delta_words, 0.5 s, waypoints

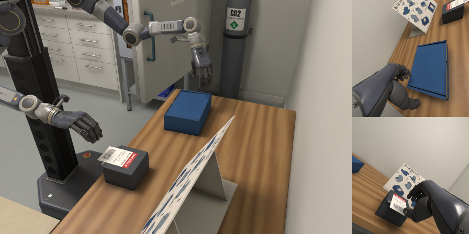R -275 575 741, 62 75 -24, 69 -67 -27, 26, tips 15 27 125, 21 67 126, 4 67 125, -12 68 122, -27 70 110. L 96 563 1145, -2 100 5, -37 -5 93, 66, tips 15 -6 124, 21 -88 125, 4 -88 125, -13 -89 121, -27 -88 110. Base. Camera 1507, 0 56 83, 100 1 0

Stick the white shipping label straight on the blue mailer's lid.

R right 22 down 51 near 5 tipnear 6 tipright 17 close 1t500500500i500500500m500500500r500500500l500500500 L away 1t500500500i500499500m500501500r500500500l499498499 B500500500
